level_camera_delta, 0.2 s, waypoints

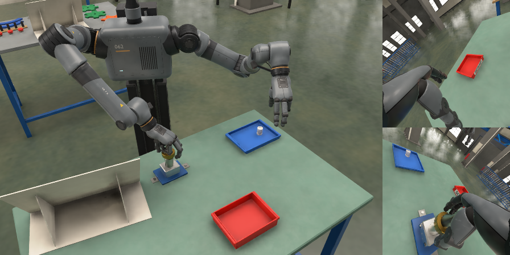R -115 838 912, 0 100 0, 94 0 -35, 65, tips 17 6 124, 27 87 125, 6 87 124, -13 40 66. L 291 677 932, 1 100 -1, -6 1 100, 96, tips 17 13 122, 29 -106 123, 6 -107 125, -13 -40 67. Base. Camera 960, -2 62 79, 100 3 0

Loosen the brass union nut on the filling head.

R500500500500500500492t500505500i500495500m500496500r500500500 L500500500t500500500r500500500 B500500500
